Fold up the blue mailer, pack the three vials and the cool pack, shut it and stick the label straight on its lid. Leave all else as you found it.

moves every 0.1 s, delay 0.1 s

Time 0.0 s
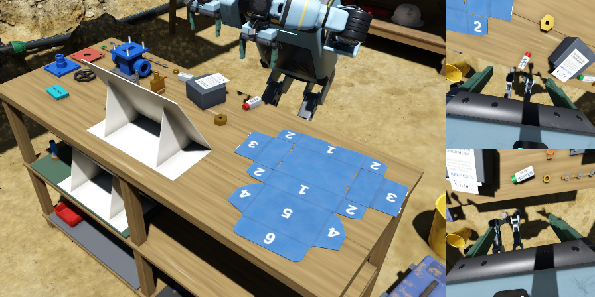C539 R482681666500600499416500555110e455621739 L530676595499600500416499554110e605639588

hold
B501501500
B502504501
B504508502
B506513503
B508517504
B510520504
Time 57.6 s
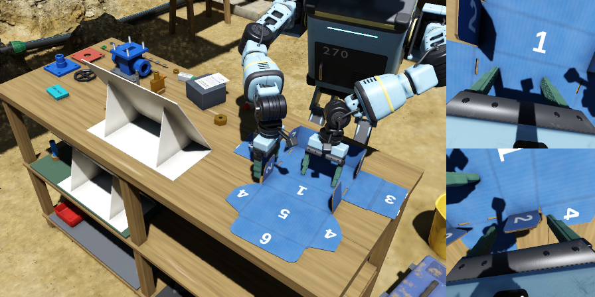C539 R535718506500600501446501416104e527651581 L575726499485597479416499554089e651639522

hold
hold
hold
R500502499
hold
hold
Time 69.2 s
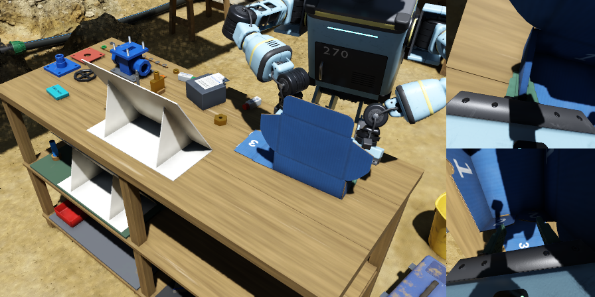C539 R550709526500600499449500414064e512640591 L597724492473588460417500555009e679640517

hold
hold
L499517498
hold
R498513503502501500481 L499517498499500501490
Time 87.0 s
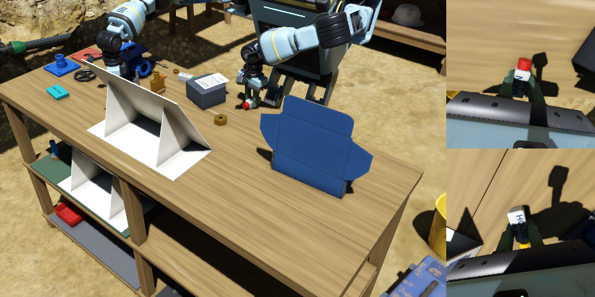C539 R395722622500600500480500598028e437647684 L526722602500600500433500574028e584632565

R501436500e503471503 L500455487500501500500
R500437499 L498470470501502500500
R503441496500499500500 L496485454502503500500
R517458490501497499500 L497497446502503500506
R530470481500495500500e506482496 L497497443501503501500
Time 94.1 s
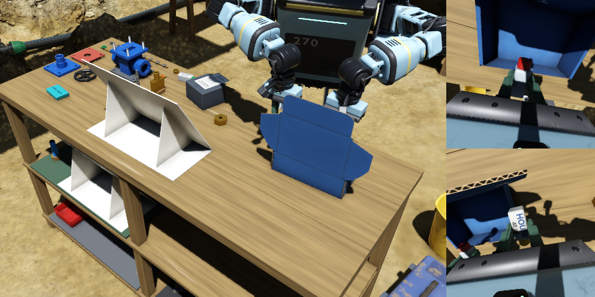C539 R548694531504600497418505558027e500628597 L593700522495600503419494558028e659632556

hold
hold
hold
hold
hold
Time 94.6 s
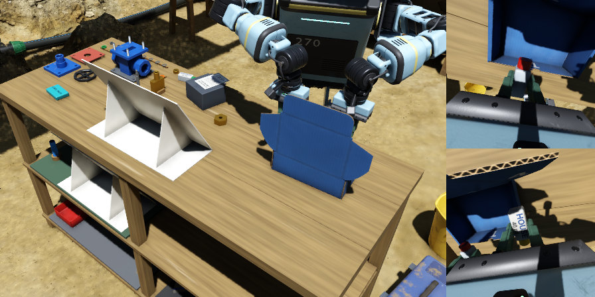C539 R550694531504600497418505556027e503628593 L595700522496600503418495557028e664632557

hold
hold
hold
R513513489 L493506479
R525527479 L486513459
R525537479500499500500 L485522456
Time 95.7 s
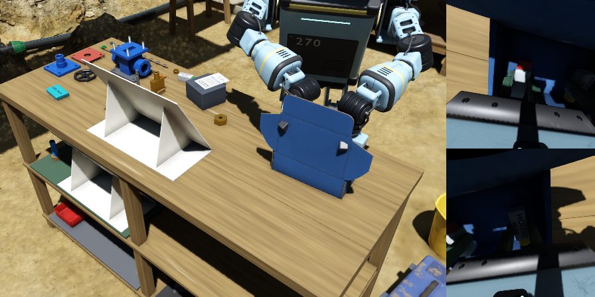C539 R561719522504600497417505556027e518644585 L590718504496600503417495556028e645649555

R500510500 L500512500
hold
L501500500
hold
hold
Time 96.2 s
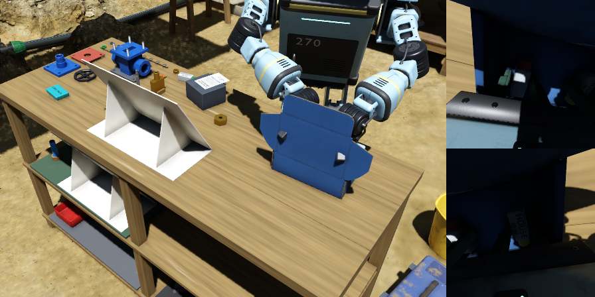C539 R561725522504600497417505556039e518648585 L590725504496600503417495556040e644653556

hold
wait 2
R499474499500496500500 L500474500500504500500
R498448500500492500506e493472504 L499449501500507500500
R493443506500490500500e487466508 L498444507499509500500
R486458515500489500526e479472510 L496458518500512500509
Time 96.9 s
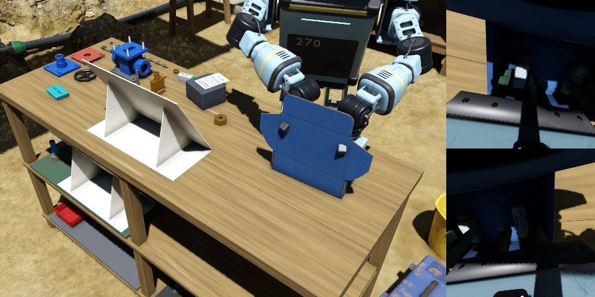C539 R561713522504600497414505551040e517642586 L590714503496600503420495560040e646647555

R472475525500486500500e462479517 L491473533500518500500e515474502
R460491535501483501528e450487524 L487488548499523499508
R453497539500481501500e447491528 L486496556499524499500
R451497538500481500510e449493532 L485498559500525500507
R448493531501482500500e455495534 L485498559500525500500e503494501
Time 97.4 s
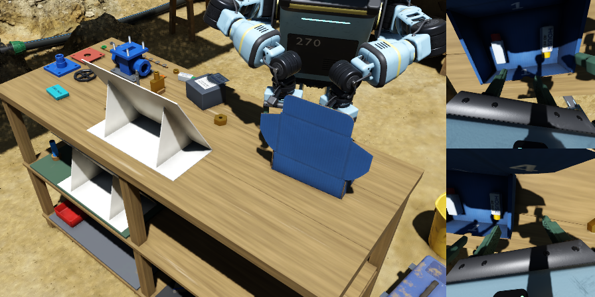C539 R544701537504600498403504524087e495631597 L584701524498600502446497584056e653634556

R446489523501481501500e461497534 L484498558500525500500e496492501
R443487518501481501500e466500533 L485500558500525499500e491492502
R441481514500482501500e471498533 L484497558499525500500e486490503
R441482513500482501500e474500532 L485498559500525500500e482494505
R442483513500481501500e478502530 L485499559500525499500e479495504
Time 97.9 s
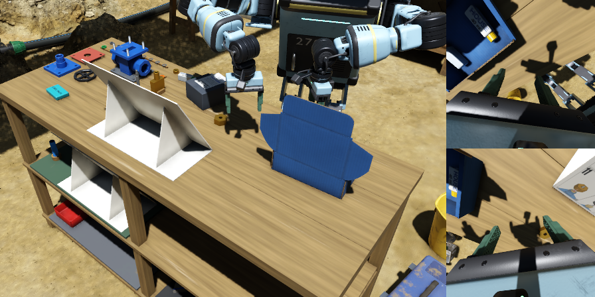C539 R514694549503600499401503489090e474629615 L575700556499600501491499600063e650629558

R441482512501481501500e481502528 L484498558500525500500e475495507
R441482512501481501500e484503527 L486499554500523500500
R441482513500481501500e487501524 L492499533500514500500
R442483513500481501500e489502522 L497500511
R442481512500481501500e492500518
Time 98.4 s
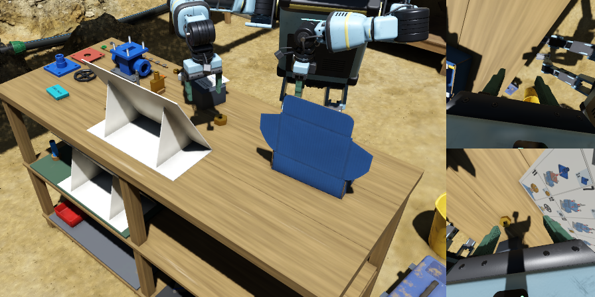C539 R481684556502600500411502455090e463631631 L567699584500600500532500595063e638627561

R442482511500481501500
R441482512500481501500
R445483512500483501500
R467490507500489501500
R490497502
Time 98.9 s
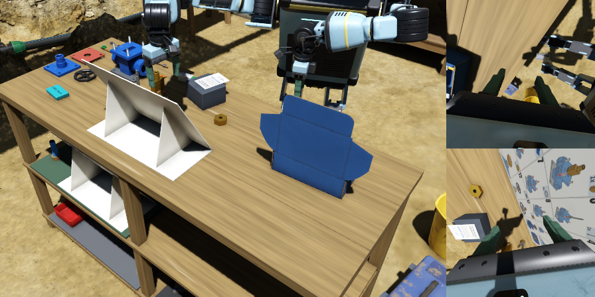C539 R449674563501600500432501427090e460632638 L567699584500600500532500595063e638627561

R500500499
hold
hold
hold
hold
L499500500
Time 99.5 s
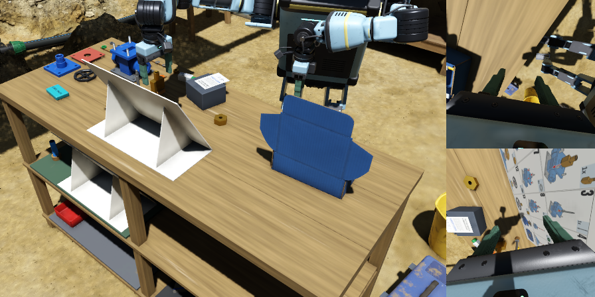C539 R447674563501600500434500425090e460632638 L567699584500600500532500595063e638627561

hold
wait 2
B500499500
B499497500
B498494499
B497491499
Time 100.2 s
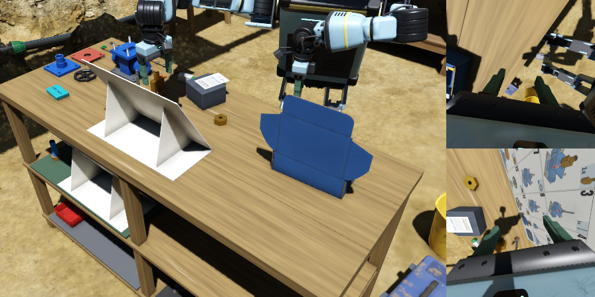C539 R446674563500600500434500425090e459632638 L566699584500600500532500595063e637627561

B497488499
B496485498
L500500500 B495483498
B494480498
B493477497
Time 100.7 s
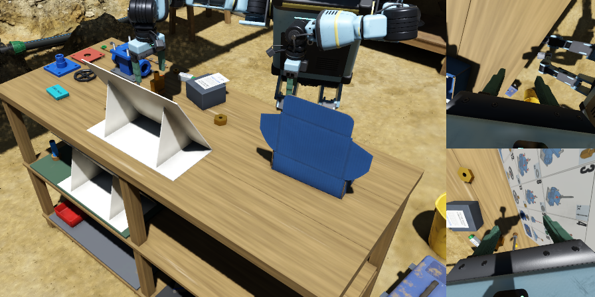C539 R439674568500600500434500425090e453632642 L560699588500600500532500595063e630627564

B492475497
B492473497
B491470497
B491468496
B490467496
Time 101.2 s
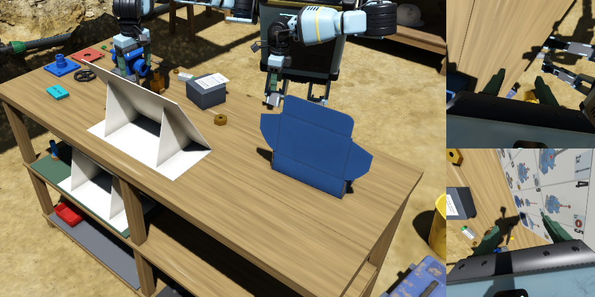C539 R426674577500600500433500426090e440632651 L546699596500600500533500594063e616627572

B490466496
B489464496
B489463496
B489462496
B489462496
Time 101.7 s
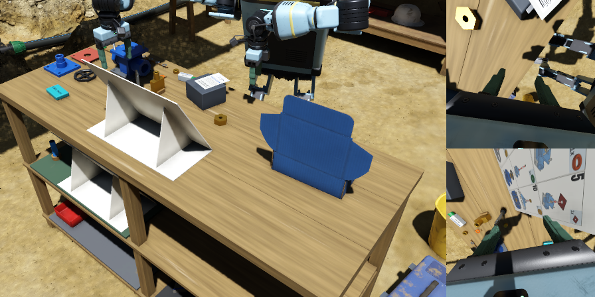C539 R407674590500600500432500427090e422632664 L527699607500600500535500594063e598627581

B488461495
B488461495
B489461496
B489462496
B489462496
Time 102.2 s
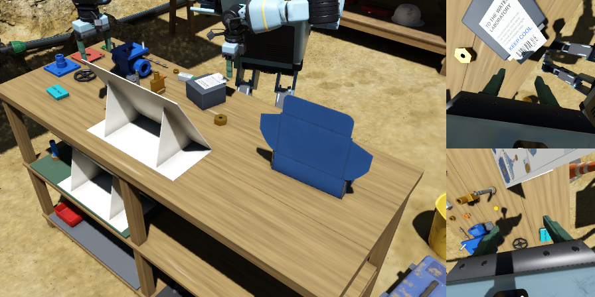C539 R386674605500600500431500428090e403632678 L507699620500600500536500593063e577627593

B489463496
B489464496
B489465496
B490467496
B491469496
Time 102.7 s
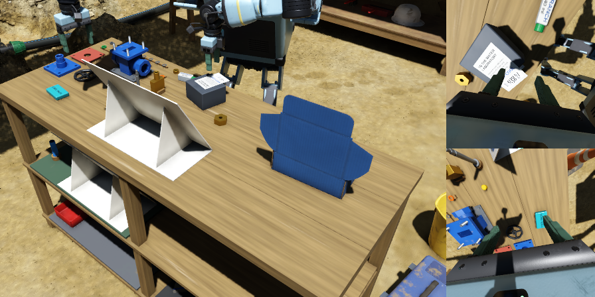C539 R367674618500600500429500429090e385632692 L488699632500600500538500593063e557627604

B491470496
B492472497
B493474497
B493477497
B494480498
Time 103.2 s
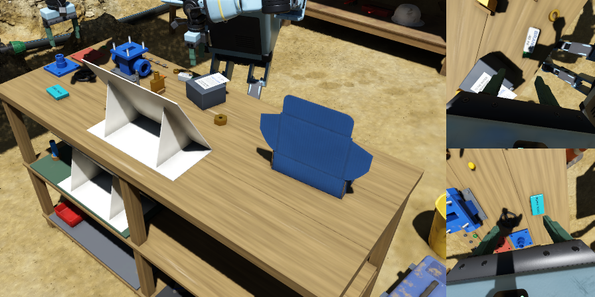C539 R351674630501600500428500430090e370632703 L473699641500600500539500592063e542627612

B495482498
B495485498
B496488499
B497491499
B498493499
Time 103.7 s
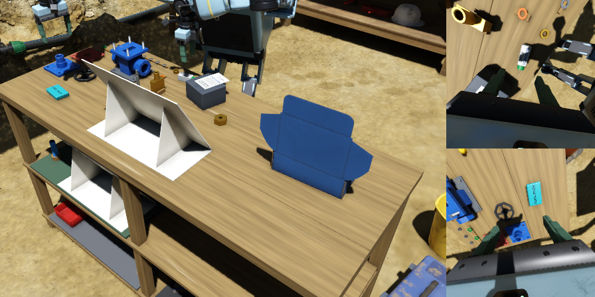C539 R343674637501600500428500431090e362632710 L464699647500600500540500592063e533627618

hold
hold
hold
hold
hold
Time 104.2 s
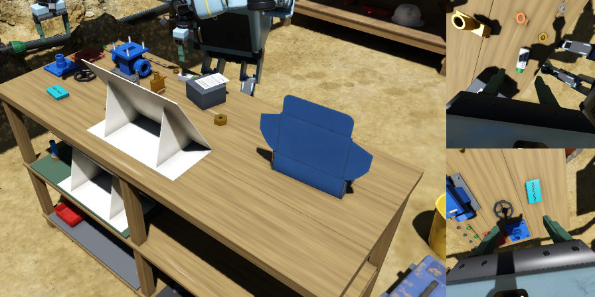C539 R341674638500600500428500431090e361632711 L463699648500600500540500592063e531627619

hold
R496525490 L498525503500502500500
R492549479 L497546505500503500500
R490560474 L498535503
R490558474500501500500e508521469 L499510500500501500500
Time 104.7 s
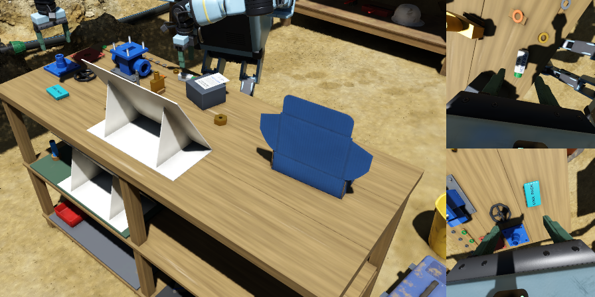C539 R340684634501600500428501431090e361636706 L462710650500600500542500591063e529633618

R491557476e512522467 L500500501
R492552477499501501500
R494533485
R498512495
R500500500
